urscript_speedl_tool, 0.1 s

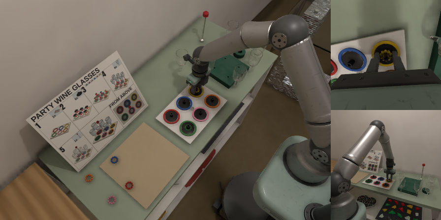R 143 946 704, 0 100 0, 73 0 68, 32. Camera 976, -1 85 53, 100 1 0

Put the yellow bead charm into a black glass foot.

speedl(in_tool([0.000, 0.000, 0.000, 0.00, 0.00, 0.00]), a=5)
rq_move(159)
